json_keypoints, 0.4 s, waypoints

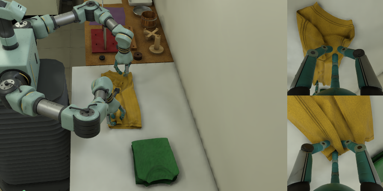R 468 -170 821, 26 -1 -97, 48 -87 13, 29, tips 0 -23 146, 18 10 146, -20 12 146. L 537 122 869, 0 -1 -100, 71 70 0, 15, tips 0 15 146, 14 -8 146, -13 -7 146. Base. Camera 380 -1160 1995, 15 69 -71, 99 -15 6
{"right": {"points": [436.7, -169.3, 937.1, 455.9, -148.7, 817.9, 479.3, -191.1, 824.4], "thumb": [0.0, -23.4, 146.4], "index": [18.0, 10.3, 146.3], "middle": [-20.0, 11.6, 146.1]}, "left": {"points": [536.9, 122.5, 988.7, 549.8, 134.1, 868.7, 525.1, 109.6, 868.7], "thumb": [0.0, 15.5, 146.5], "index": [13.5, -8.1, 146.4], "middle": [-13.1, -7.5, 146.4]}, "base": [0.0, 0.0, 0.000]}

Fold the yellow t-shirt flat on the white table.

{"right": {"points": [436.6, -169.1, 936.9, 455.8, -148.4, 817.7, 479.4, -191.1, 824.2], "thumb": [0.0, -23.1, 146.4], "index": [18.0, 10.2, 146.4], "middle": [-20.5, 11.5, 146.3]}, "left": {"points": [568.3, 139.5, 985.9, 580.8, 150.6, 866.0, 557.5, 127.5, 865.9], "thumb": [0.0, 14.4, 146.5], "index": [12.5, -7.1, 146.4], "middle": [-12.1, -7.5, 146.4]}}
